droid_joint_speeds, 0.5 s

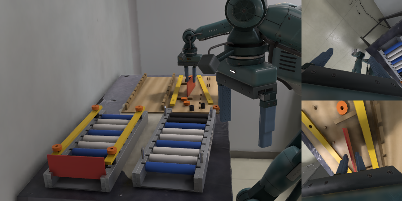R joints 89 94 -103 85 -89 76 -80, 331 -606 71, 0 0 -100, 94 -33 0, 22. L joints 134 83 -107 102 -79 115 -139, 355 459 310, -1 0 -100, 35 -93 0, 110. Torso joints 330. Base. Camera 514 1055 590, 1 -94 -35, -100 1 -6

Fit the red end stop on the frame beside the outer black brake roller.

[-0.01, -0.01, -0.01, -0.01, 0.00, -0.02, 0.00, 1.00, 0.00, 0.00, 0.00, 0.00, 0.00, 0.00, 0.00, 0.00, 0.000, 0.000, 0.000, 0.000]
